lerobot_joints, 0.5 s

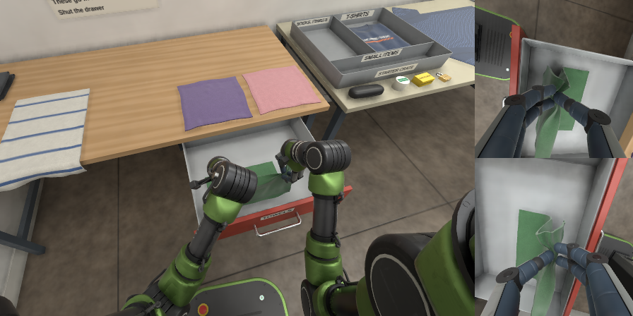R joints 8 -4 140 20 -92 158, 450 -230 848, 13 1 -99, -92 -38 -13, 0, tips 0 -8 142, 12 9 145, -12 9 145. L joints -47 8 126 -42 -102 -144, 425 -14 848, 13 9 -99, 97 19 14, 0, tips 0 9 144, 12 -5 146, -12 -5 146. Torso joints 477. Base. Head -10 55. Camera 103 -13 1472, 56 -10 -82, -17 -99 0
{"right_j1.pos": 8.0, "right_j2.pos": -4.1, "right_j3.pos": 139.9, "right_j4.pos": 20.5, "right_j5.pos": -91.8, "right_j6.pos": 157.6, "right_grip.pos": 0, "right_thumb_x.pos": 0.0, "right_thumb_y.pos": -8.4, "right_thumb_z.pos": 142.5, "right_index_x.pos": 11.5, "right_index_y.pos": 8.6, "right_index_z.pos": 144.8, "right_middle_x.pos": -11.5, "right_middle_y.pos": 9.0, "right_middle_z.pos": 145.2, "left_j1.pos": -47.3, "left_j2.pos": 7.7, "left_j3.pos": 125.6, "left_j4.pos": -42.2, "left_j5.pos": -101.5, "left_j6.pos": -143.6, "left_grip.pos": 0, "left_thumb_x.pos": 0.0, "left_thumb_y.pos": 8.7, "left_thumb_z.pos": 143.5, "left_index_x.pos": 11.5, "left_index_y.pos": -5.0, "left_index_z.pos": 146.1, "left_middle_x.pos": -11.5, "left_middle_y.pos": -5.1, "left_middle_z.pos": 145.7, "t1.pos": 477.1, "forward.pos": 0.0, "left.pos": 0.0, "turn_left.pos": 0.0, "pan.pos": -9.9, "tilt.pos": 55.0}

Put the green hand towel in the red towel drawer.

{"right_j1.pos": 7.2, "right_j2.pos": -3.5, "right_j3.pos": 130.8, "right_j4.pos": 20.0, "right_j5.pos": -85.2, "right_j6.pos": 155.1, "right_grip.pos": 0, "right_thumb_x.pos": 0.0, "right_thumb_y.pos": 9.1, "right_thumb_z.pos": 133.3, "right_index_x.pos": 11.5, "right_index_y.pos": -5.9, "right_index_z.pos": 138.3, "right_middle_x.pos": -11.5, "right_middle_y.pos": -5.7, "right_middle_z.pos": 137.6, "left_j1.pos": -44.1, "left_j2.pos": 7.7, "left_j3.pos": 117.5, "left_j4.pos": -39.6, "left_j5.pos": -95.8, "left_j6.pos": -141.5, "left_grip.pos": 0, "left_thumb_x.pos": 0.0, "left_thumb_y.pos": -12.0, "left_thumb_z.pos": 131.9, "left_index_x.pos": 11.5, "left_index_y.pos": 12.5, "left_index_z.pos": 135.9, "left_middle_x.pos": -11.5, "left_middle_y.pos": 12.2, "left_middle_z.pos": 136.5, "t1.pos": 477.1, "forward.pos": 0.0, "left.pos": -0.1, "turn_left.pos": 0.0, "pan.pos": -9.9, "tilt.pos": 55.1}
